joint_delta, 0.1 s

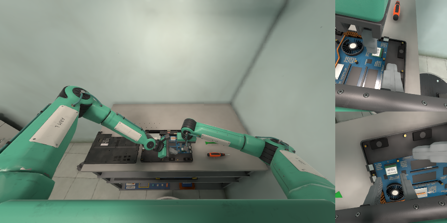R joints 48 33 -77 105 -126 88 -111, 489 -112 67, 1 1 -100, 2 100 1, 38. L joints 85 17 -139 103 117 8 137, 443 -50 62, 1 -75 -66, -100 0 0, 0. Torso joints 766. Base. Head 0 46. Camera 136 0 758, 69 0 -72, 0 -100 0

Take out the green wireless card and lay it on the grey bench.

R502498495502500504494500 B500500500
